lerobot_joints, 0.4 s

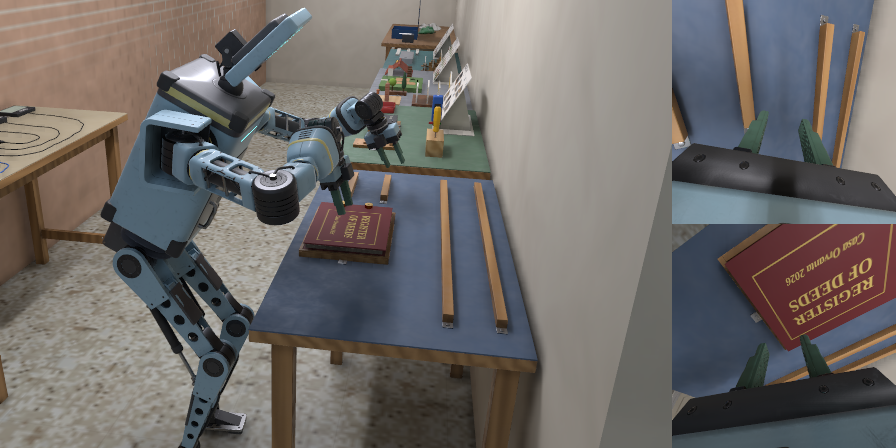R joints 111 39 -73 124 77 -98 96, 457 -129 147, 28 7 -96, 23 96 14, 44. L joints 75 50 -29 111 49 -103 -70, 563 360 129, 45 10 -89, 87 -24 42, 44. Torso joints 403. Base. Camera 640 -1756 778, -11 92 -39, 99 14 4
{"right_j1.pos": 110.6, "right_j2.pos": 38.6, "right_j3.pos": -73.0, "right_j4.pos": 123.7, "right_j5.pos": 77.0, "right_j6.pos": -97.7, "right_j7.pos": 96.4, "right_grip.pos": 40, "left_j1.pos": 74.7, "left_j2.pos": 49.6, "left_j3.pos": -29.4, "left_j4.pos": 110.5, "left_j5.pos": 49.1, "left_j6.pos": -103.1, "left_j7.pos": -69.8, "left_grip.pos": 40, "t1.pos": 403.2, "forward.pos": 0.0, "left.pos": 0.0, "turn_left.pos": 0.0}

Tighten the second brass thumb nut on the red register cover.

{"right_j1.pos": 110.3, "right_j2.pos": 40.5, "right_j3.pos": -72.4, "right_j4.pos": 125.0, "right_j5.pos": 77.1, "right_j6.pos": -97.5, "right_j7.pos": 96.6, "right_grip.pos": 40, "left_j1.pos": 74.7, "left_j2.pos": 49.5, "left_j3.pos": -29.4, "left_j4.pos": 110.5, "left_j5.pos": 49.0, "left_j6.pos": -103.1, "left_j7.pos": -69.8, "left_grip.pos": 40, "t1.pos": 403.2, "forward.pos": 0.0, "left.pos": 0.0, "turn_left.pos": 0.0}
